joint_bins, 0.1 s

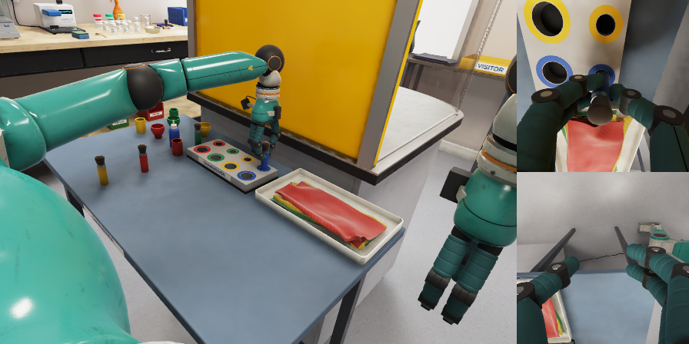R joints 121 96 -62 115 114 -105 -127, 424 -308 190, -1 0 -100, -100 2 1, 49, tips 0 -34 145, 12 33 147, -12 33 147. L joints 116 46 -64 47 -92 99 27, 680 199 76, -1 -5 -100, 100 0 -1, 9, tips 0 15 145, 12 -6 146, -12 -16 146. Torso joints 344. Base. Camera 79 -309 470, 65 57 -50, 68 -73 7

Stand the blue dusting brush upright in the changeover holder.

128 128 128 128 128 128 128 101 128 128 128 128 128 128 128 128 128 128 128 128 128 128 128 128 0 128 128 128 128 128 128 128 128 128 128 128 128 128
